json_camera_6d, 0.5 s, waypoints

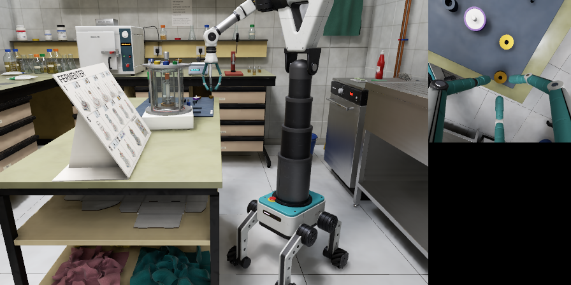R -15 -319 1890, 1 95 30, 7 -30 95, 38, tips 0 -25 200, 22 12 200, -22 12 199. Base. Camera 1157, 0 -95 -30
{"arm": {"position": [-0.015, -0.319, 1.890], "rotation": [-0.997, -0.013, 0.073, 0.074, -0.300, 0.951], "gripper": 0.038, "thumb": [0.000, -0.025, 0.200], "index": [0.022, 0.012, 0.200], "middle": [-0.022, 0.012, 0.199]}, "base": [0.000, 0.000, 0.000]}

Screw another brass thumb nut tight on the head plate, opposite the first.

{"arm": {"position": [-0.017, -0.276, 1.904], "rotation": [-0.998, -0.011, 0.066, 0.066, -0.299, 0.952], "gripper": 0.037, "thumb": [0.000, -0.025, 0.200], "index": [0.022, 0.012, 0.200], "middle": [-0.021, 0.012, 0.199]}, "base": [0.000, 0.000, 0.000]}
